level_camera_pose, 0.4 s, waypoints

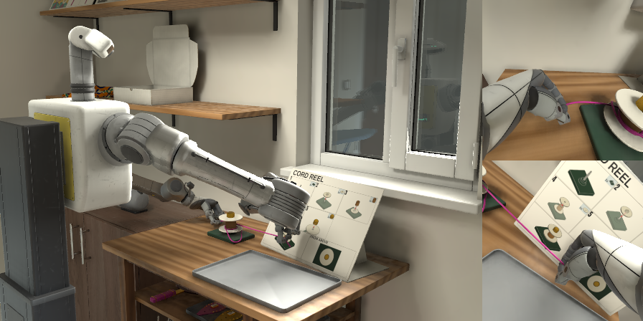R 141 602 1724, -1 100 0, 66 1 75, 0, tips 19 45 122, 20 55 123, 7 48 67, -11 47 60. L -87 657 2108, 53 73 -43, -63 -1 -78, 0, tips 19 -45 123, 20 -56 124, 7 -49 68, -11 -47 60. Base. Camera 673, 0 19 98, 100 1 0
R535651681499600500566501575000t500500500i500500500m500500500r500500500 L478664777553573457437499422000t500500500i500500500m500500500r500500500 B500500500

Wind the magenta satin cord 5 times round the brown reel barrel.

Rt502515494i503487493 L479659777543582463436499423000t502486493i503514492r500501500
